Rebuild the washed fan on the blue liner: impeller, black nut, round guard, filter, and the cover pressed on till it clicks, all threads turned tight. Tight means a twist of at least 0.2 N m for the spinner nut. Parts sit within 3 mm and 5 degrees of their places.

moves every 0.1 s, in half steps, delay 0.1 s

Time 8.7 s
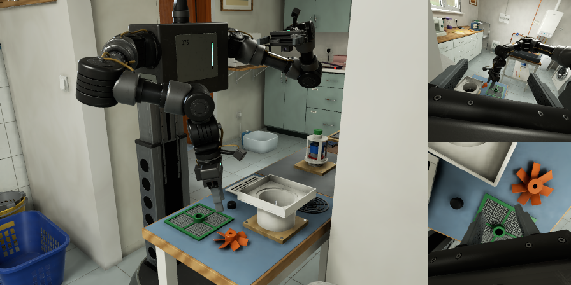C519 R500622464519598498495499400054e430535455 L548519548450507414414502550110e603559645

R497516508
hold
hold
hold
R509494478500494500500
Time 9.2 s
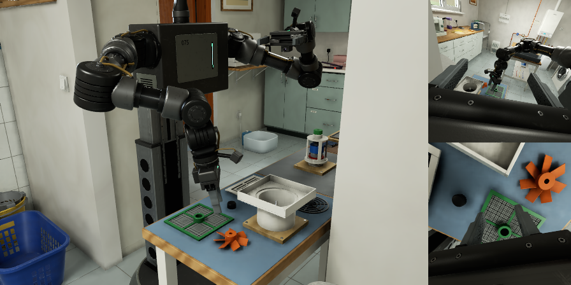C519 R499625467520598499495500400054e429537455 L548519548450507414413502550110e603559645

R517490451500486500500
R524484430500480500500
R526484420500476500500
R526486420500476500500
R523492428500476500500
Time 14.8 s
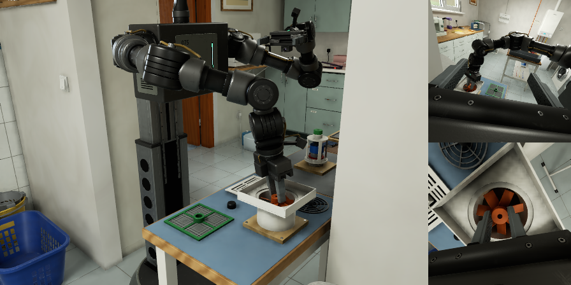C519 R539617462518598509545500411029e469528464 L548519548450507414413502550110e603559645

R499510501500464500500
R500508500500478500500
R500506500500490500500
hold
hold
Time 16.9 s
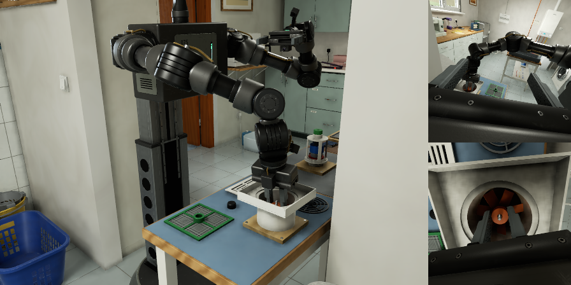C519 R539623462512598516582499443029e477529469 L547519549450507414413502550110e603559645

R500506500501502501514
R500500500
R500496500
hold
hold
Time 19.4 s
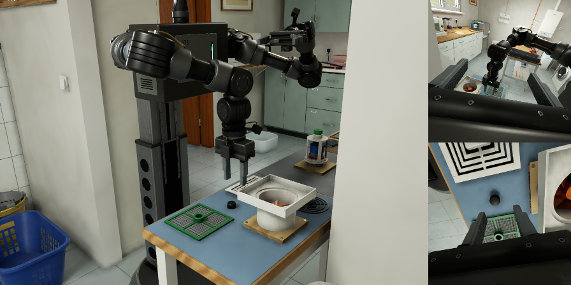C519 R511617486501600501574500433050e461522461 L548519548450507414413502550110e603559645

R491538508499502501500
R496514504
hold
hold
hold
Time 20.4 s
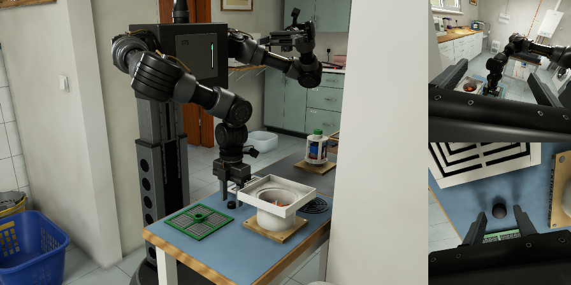C519 R509634488500600500573500432050e463533462 L548519548450507414413502550110e603559645

R500508503499500499460
R499502501499498499460
R499500499500500500467
hold
R500500500500500500500
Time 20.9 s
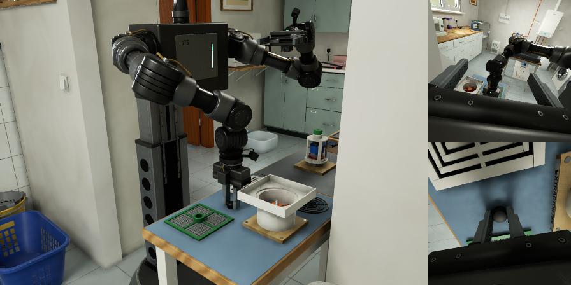C519 R509636488500600500573500432026e463535462 L548519548450507414413502550110e603559645

hold
hold
hold
R500466500500496500500e500472497
R500430500500492500500e497446494
R500400500500490500500e492426491
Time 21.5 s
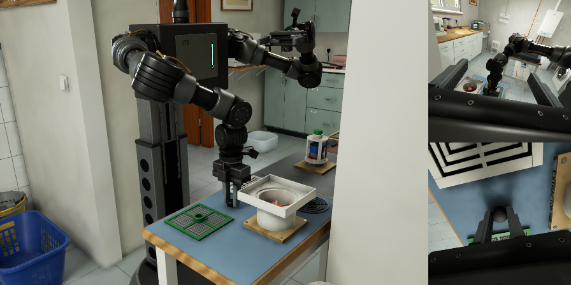C519 R509632488500600500575499433026e463534462 L548519548450507414413501550110e603559645

R501392499500488500500e490420496
R515392486500482500500e490422498
R530406471501474501500e504432507
R554440452501468501500
R574470435500464500500
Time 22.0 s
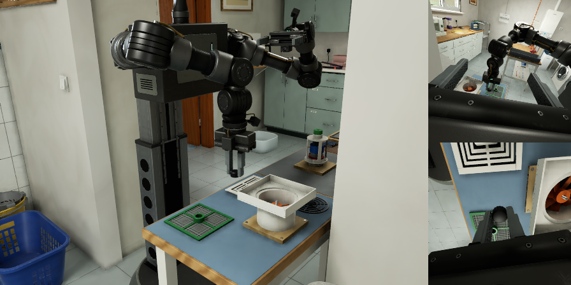C519 R513607484500600500585500447026e461515461 L548519548450507414413502550110e603559645

R581496426500460500500
R585500424499460499500
R584512426499460499500
R577526433499464499500
R549544456497476500500
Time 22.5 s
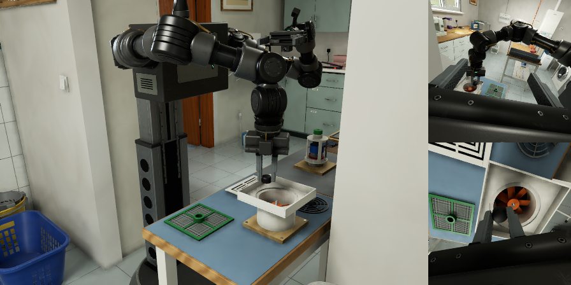C519 R533606466500600501598500478026e475513468 L548519548450507414413502550110e603559645

R522556479
R503542494499498499500
hold
R497502500
hold
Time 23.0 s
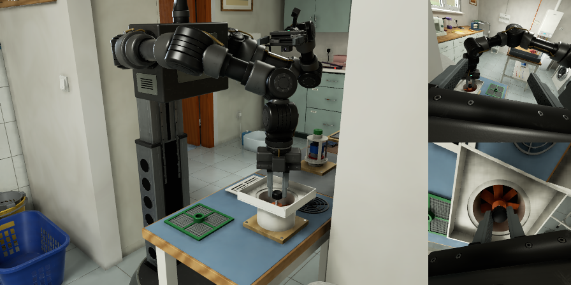C519 R538614462501600500599499485026e483519473 L548519548450507414413502550110e603559645

hold
hold
R500504500
R499508499
R500510500
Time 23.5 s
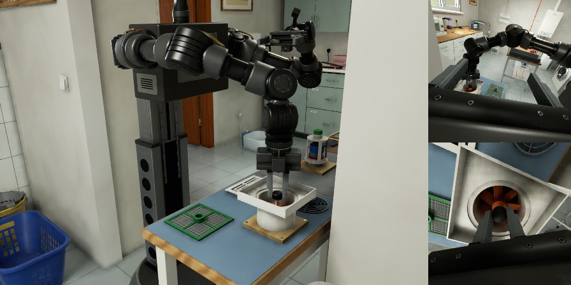C519 R538615462500600500599500485026e483520473 L548519548450507414413502550110e603559645

R500510500
R500510500
R500510500
R499512501
R500516500
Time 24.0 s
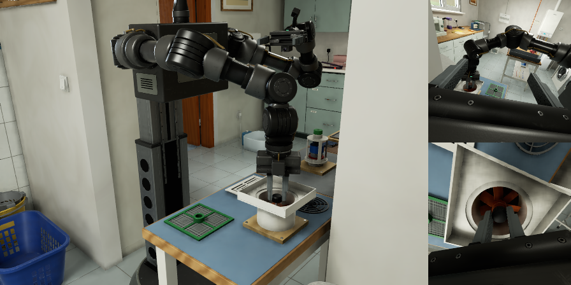C519 R538617462500600500599500485026e483521473 L548519548450507414413502550110e603559645

hold
R500502500
hold
hold
R500502500500546500500
R500502500500592500500
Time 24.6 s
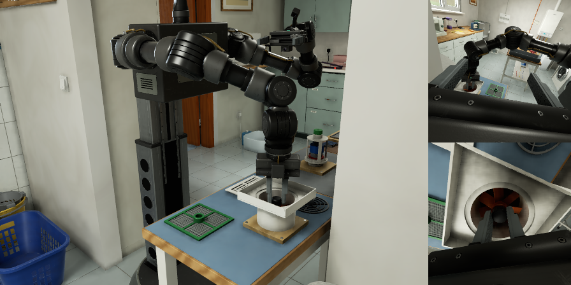C519 R538619462500600500599500485026e483523473 L548519548450507414413502550110e603559645

R500502500500616500500
R500502500501618501500
R500502500501618501500e501516501
R500502500501618501500e501506504
R499502501501618501500e504502502
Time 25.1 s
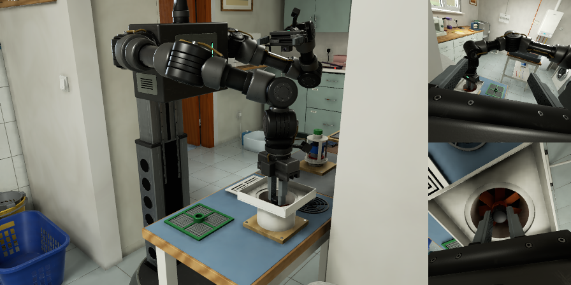C519 R538619462500600500548500412026e482528472 L548519548450507414413502550110e603559645

R499502501501618501500e503500503
R499502501503618500500e501502499
R499502501501618499500e500502497
R499502501501618499500e500500497
R500502503501618499500
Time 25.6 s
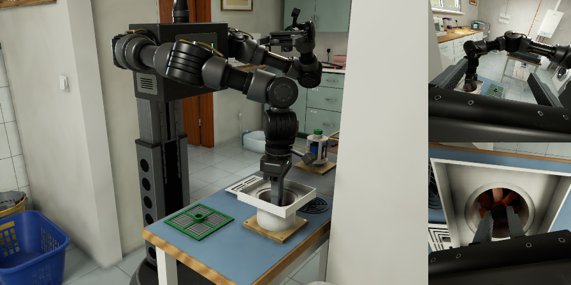C519 R538619461500600499449500414026e482528472 L548519548450507414413501550110e603559645

R500502503501618499500e500504497
R500502503503618500500e501498501
R500502503501618499500
R500502503501618499500e497504497
R501502504501618499500e500494500
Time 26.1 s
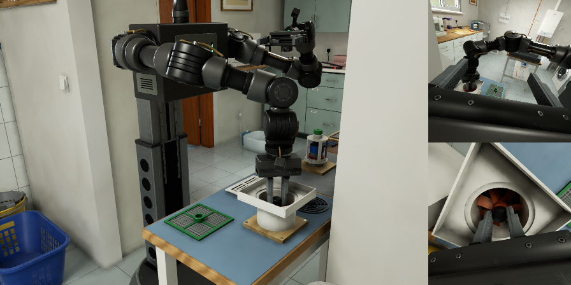C519 R538619461500600499400500500026e482528472 L548519548450507414413502550110e603559645

R501502504501616499500
R501502504501616499500e500506497
R503502503501618499500e501498499
R503502503501618499500
R503500503499618499500e499502499
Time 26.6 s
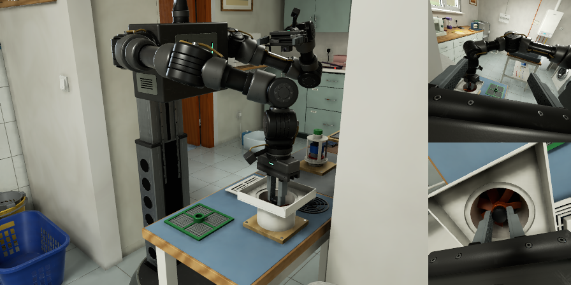C519 R538619461499600500449500586026e483528473 L548519548450507414413502550110e603559645

R503500503499618499500e499494499
R503500503499618499500e497494500
R503500500499618499500e499502499
R503500500499616499500
R503500500500618500500
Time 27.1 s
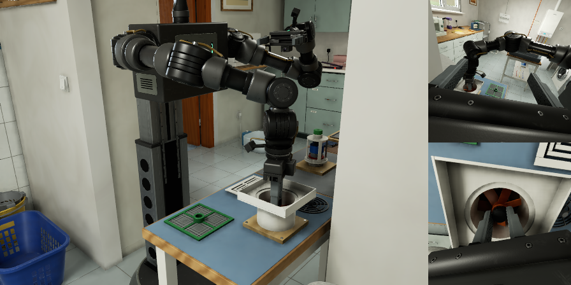C519 R538619462500600500548500588026e482528472 L548519548450507414413502550110e603559645

R503500500500610500510
R503500500499574499500
R501500501499532499500
R499500501500508500500
hold
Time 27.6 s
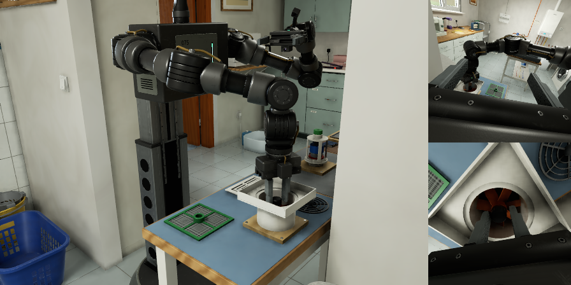C519 R538619462500600500595500531036e481532472 L548519548450507414413502550110e603559645

hold
R500500500500500500500
hold
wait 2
R499500499500454500500e503484500
R499500499500408500500
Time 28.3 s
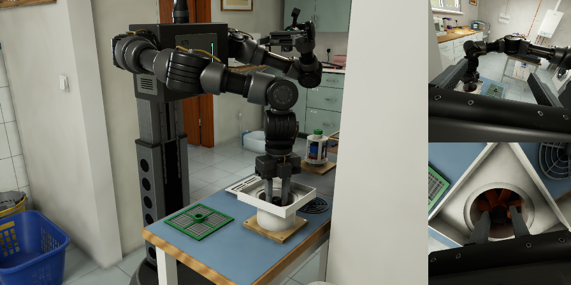C519 R538619462500600500594500533036e481532472 L548519548450507414413502550110e603559645

R500498500500384500500e508462503
R501498501500382500500
R500498500500384500500
R499500499500384500500
R499500499499384499500
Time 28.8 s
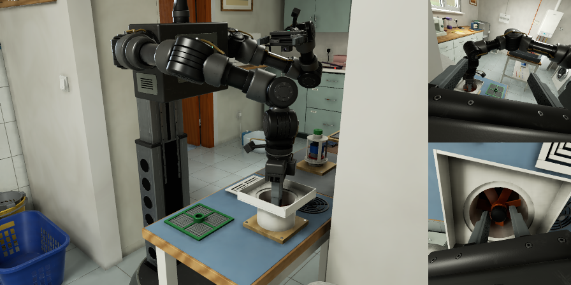C519 R538619462500600500523500597036e483525473 L548519548450507414413502550110e603559645

R500500500500384500500
R500500500500382500500
R500498500500382500500e504490504
R499500501499382499500e497496500
R500500500499384499500e499502501
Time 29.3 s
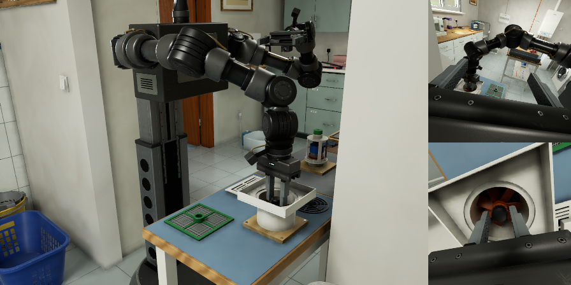C519 R538619462500600500428500570036e484521474 L548519548450507414413502550110e603559645

R500500500500384500500e501500499
R500500500500382500500e501502501
R500500500500382500500e500500497
R500498500499382499500e497500500
R500498500500382500500e500498497
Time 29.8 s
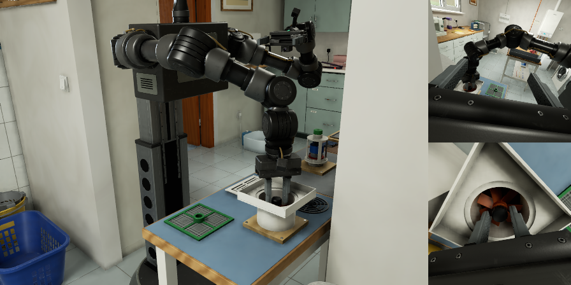C519 R538619462500600500403500474036e484521474 L548519548450507414413502550110e603559645

R500500500500384500500e501498499
R500500500500384500500e501502501
R500500500499382499500e499500501
R500500500500382500500e501496499
R500500500500384500500e501496499
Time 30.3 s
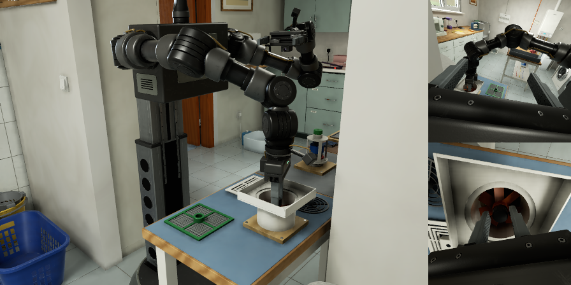C519 R538619462500600500473500404036e484521474 L548519548450507414413502550110e603559645

R500500500500382500500e501498499
R499502501500384500500e499504496
R500498500500384500500e499500496
R499500499500382500500e500500500
R500500500500382500500
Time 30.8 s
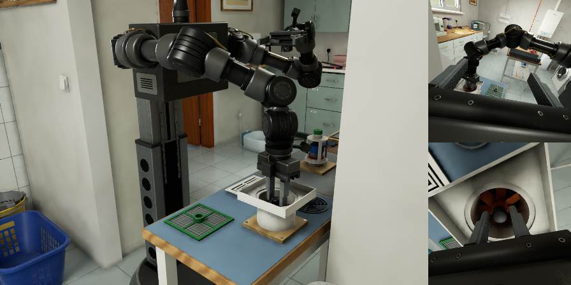C519 R538619462500600500569500427036e484520474 L548519548450507414413502550110e603559645

R499500501500390500464
R499498501500426500500
R500498500500468500500
R500500500500492500500
hold
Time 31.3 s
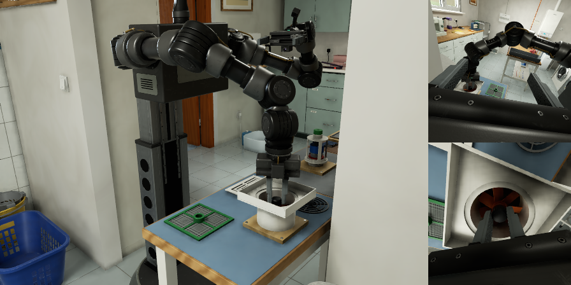C519 R538619462500600500599500483026e485517475 L548519548450507414413502550110e603559645

hold
hold
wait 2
R500500500500544500500
R500500500500590500500
R500500500500614500500
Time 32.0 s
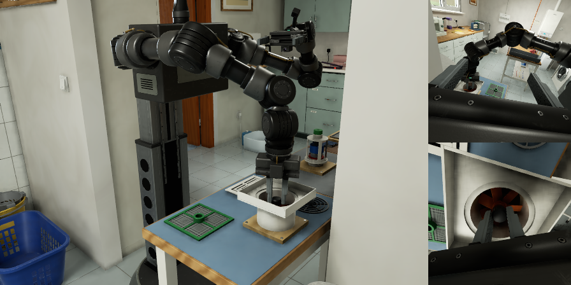C519 R538619462500600500594500465026e485518475 L548519548450507414413502550110e603559645

R500500500500614500500
R500500500500614500500
R500500500500614500500
R500500500500616500500
R500500500500614500500
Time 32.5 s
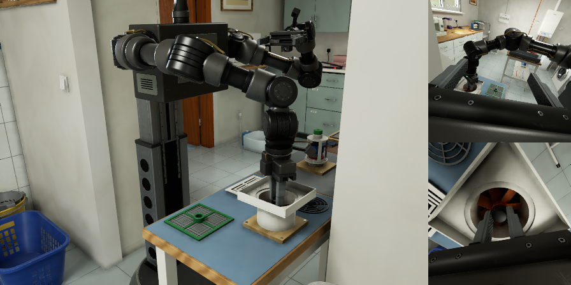C519 R538619462500600500520500402026e483525473 L548519548450507414413502550110e603559645

R500500500500616500500e496516498
R500500500500616500500e501506499
R500500500500614500500e500500500
R500500500500614500500e499496501
R500500500500614500500
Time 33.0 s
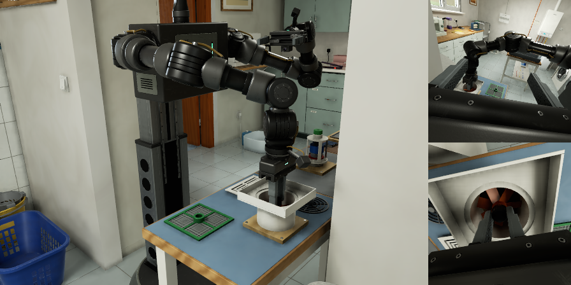C519 R538619462500600500427500431026e482528472 L548519548450507414413502550110e603559645

R501500501500614500500e501498501
R501500501500616500500e504496502
R501500501500616500500
R501500501500616500500e499502501
R501500501500614500500e501498501
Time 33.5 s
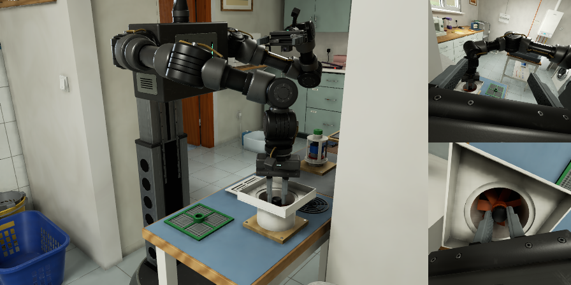C519 R538619462500600500403500526026e482528472 L548519548450507414413502550110e603559645

R501500501500614500500e500496503
R501500501501614499500e499498499
R501500501501614499500e499498499
R501500501500616500500e501500501
R501500501500616500500e499504501
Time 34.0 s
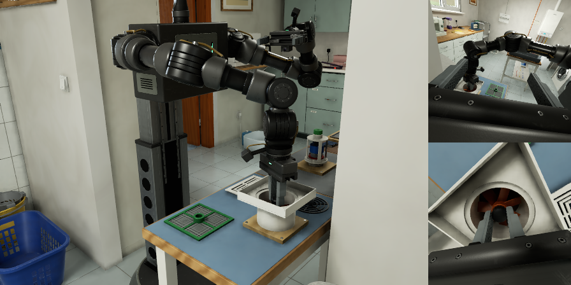C519 R538619462500600500470500595026e482528472 L548519548450507414413502550110e603559645

R501500501501616499500e496502498
R501500501501614499500e496500498
R501498501500614500500e503498500
R501498501500616500500
R501498501501610499511
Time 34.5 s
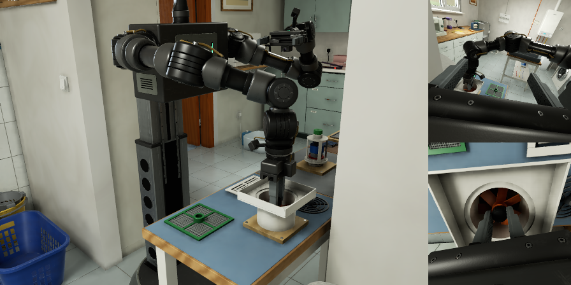C519 R538619462500600500565500576026e482528473 L548519548450507414413502550110e603559645

R500498500501572499500
R500498500500532500500
hold
hold
hold
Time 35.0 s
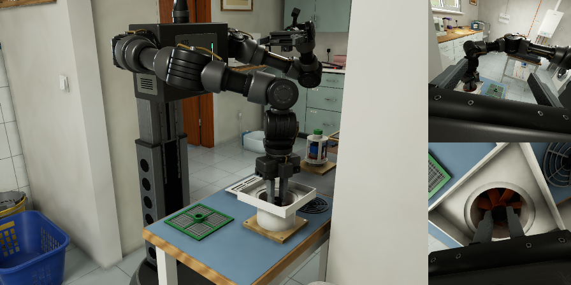C519 R538619462500600500591500542026e482531472 L548519548450507414413502550110e603559645

hold
hold
hold
hold
R500502500500456500500e500486503
R500502500500410500500
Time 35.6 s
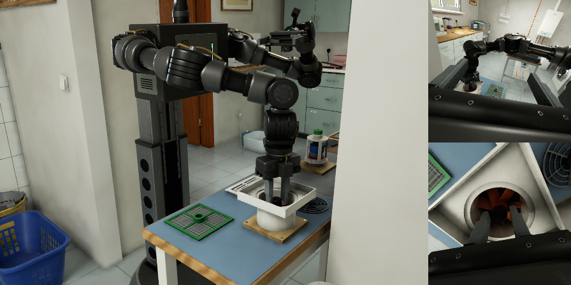C519 R538619462500600500590500544037e482531472 L548519548450507414413502550110e603559645

R501500501500386500500
R500500503500386500500
R500500500500384500500
R499500499500386500500e507474502
R500500500500386500500
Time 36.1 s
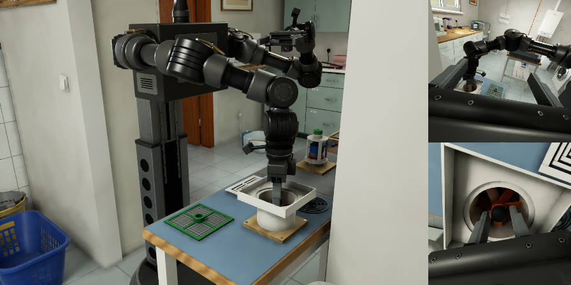C519 R538620462500600500513500599037e483526473 L548519548450507414413502550110e603559645

R500498500500386500500
R499498501500386500500
R499500501500386500500e500492497
R500500500500384500500e500500497
R499502499500386500500e499504499
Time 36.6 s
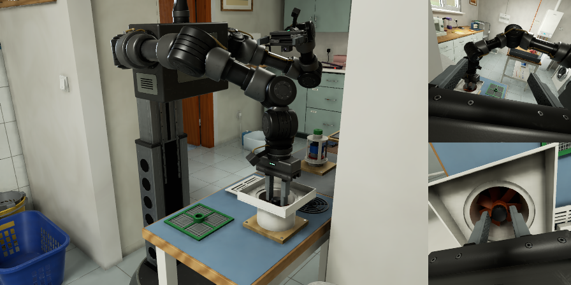C519 R538619462500600500423500564037e484520474 L548519548450507414413502550110e603559645

R500500497500384500500e501496499
R500500500500386500500e500498497
R501498501500384500500e500502497
R499500501500386500500
R499500499500384500500e500496497
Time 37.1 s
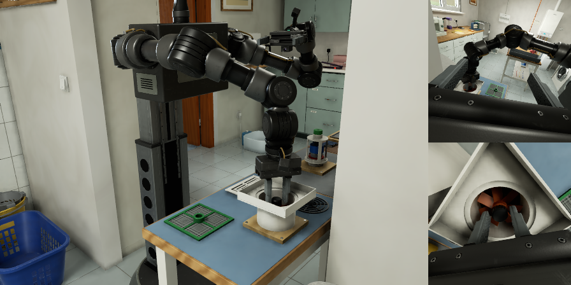C519 R538619462500600500405500468037e484521474 L548519548450507414413502550110e603559645

R500498500500384500500e499500496
R500500500500384500500e499506499
R500500500500384500500e499502496
R500500500500384500500e500498497
R500500500500386500500e500498497
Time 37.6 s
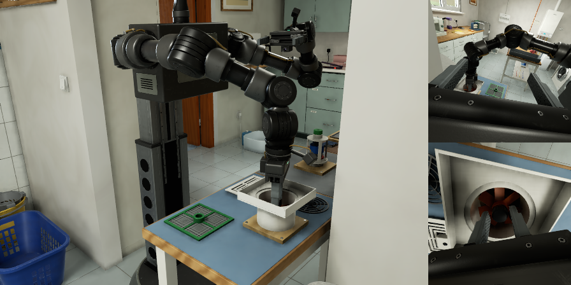C519 R538619462500600500478500403037e484521474 L548519548450507414413502550110e603559645

R500500500500386500500e500500497
R500500500500386500500e500498497
R500500500500384500500e499500496
R500498500500386500500e499504499
R500500500500386500500
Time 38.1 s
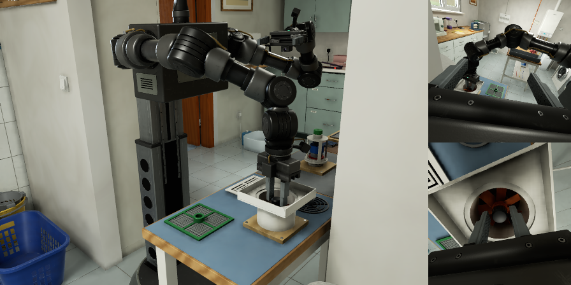C519 R538619462500600500571500429037e484520474 L548519548450507414413502550110e603559645

R500500500500392500464
R500500500500426500500
R499498501500468500500
R500498500500492500500
hold
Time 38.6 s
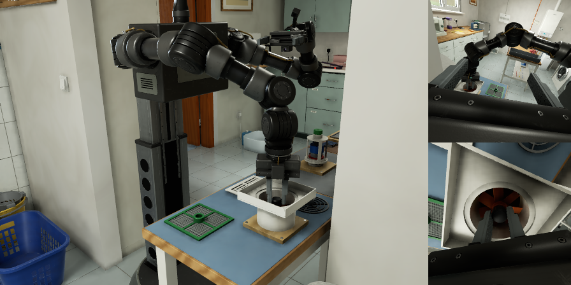C519 R538620462500600500599500485026e485518475 L548519548450507414413502550110e603559645

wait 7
R501496501
hold
hold
R501496501500546500500
R501496501500590500500
R501496501500614500500
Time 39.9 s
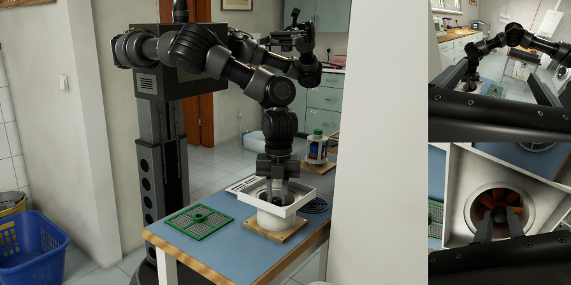C519 R538620462500600500597500475026e485519474 L548519548450507414413502550110e603559645

R501496501500616500500
R501496501501618499500
R501496501501616499500
R501496501501616499500
R501496501501616499500
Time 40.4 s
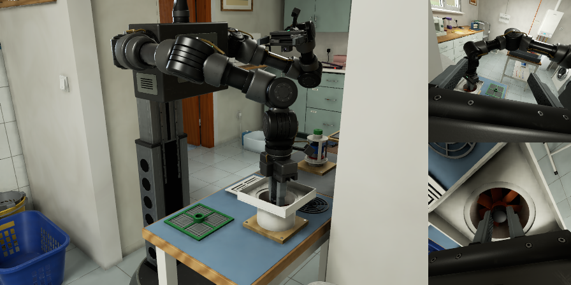C519 R538620462500600500531500405026e483525473 L548519548450507414413501550110e603559645

R501496501501616499500e494512497
R501496501500616500500e499496499
R501496501500616500500e499496499 Le500502497
R501496501501616499500e500498497
R501496501500616500500e501496501
